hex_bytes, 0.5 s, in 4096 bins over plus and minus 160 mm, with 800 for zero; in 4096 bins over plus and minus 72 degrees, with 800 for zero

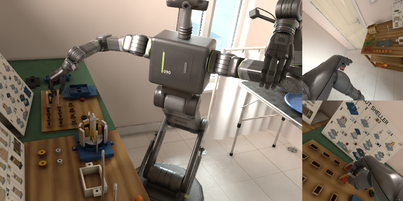R -424 721 1361, 0 100 0, -95 0 -32, 5, tips 15 37 124, 24 58 125, 5 56 126, -10 40 59, -21 40 53. L 388 338 842, 0 100 0, 40 0 91, 96, tips 15 12 123, 21 -106 124, 4 -106 125, -13 -107 122, -28 -104 102. Base. Camera 816, 4 47 88, 100 -8 0

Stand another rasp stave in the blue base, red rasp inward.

8237CB6288008017E4FFF8008008008008008008008008007F48087FC7FA80C7F7800800800800800800000800800800800800800800800800800800800800800800800800800
